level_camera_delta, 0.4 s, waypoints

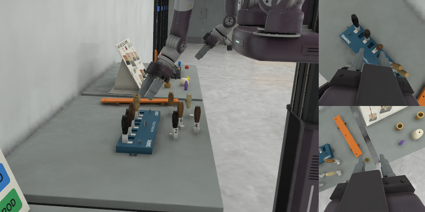R 208 238 1661, -59 79 20, 32 0 95, 46. L -40 317 1179, -49 81 -33, -55 0 83, 46. Base. Camera 474, 1 29 96, 100 -3 0

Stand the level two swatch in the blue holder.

R500500500 L638516480499510501500 B500500500
